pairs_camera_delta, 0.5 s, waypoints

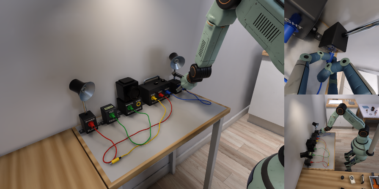R 241 -45 1027, -10 25 96, 80 -56 23, 14, tips 0 -12 138, -18 -11 96, -6 11 150. Base. Camera 494, -6 -89 -46

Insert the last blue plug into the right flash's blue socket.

position x=+19 y=+32 z=-22 rotation rx=-1.6 ry=-2.8 rz=-4.1 grip=-14 thumb thumb_x=+0 thumb_y=+8 thumb_z=-5 index index_x=+0 index_y=+0 index_z=+0 middle middle_x=+6 middle_y=-14 middle_z=-5
